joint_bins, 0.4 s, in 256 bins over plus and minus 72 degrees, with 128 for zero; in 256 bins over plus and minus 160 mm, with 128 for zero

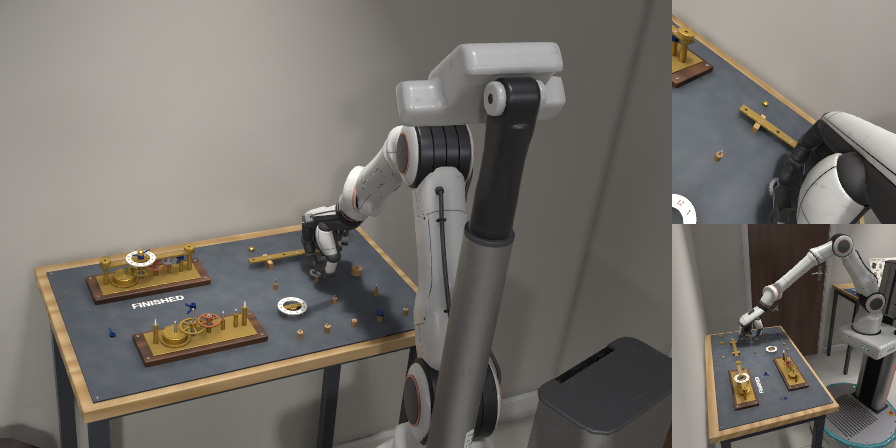R joints 29 31 100 29 18 -47, 674 -285 26, 0 1 -100, 96 -27 0, 0, tips 24 52 155, 26 78 157, 9 62 96, -14 57 86, -30 58 78. Torso joints 537. Base. Camera -537 833 1067, 63 -60 -49, -66 -75 8

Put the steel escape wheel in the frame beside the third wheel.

128 126 128 123 131 132 0 128 128 128 128 128 128 128 128 125 128 129 125 127 129 126 128 128 128 128
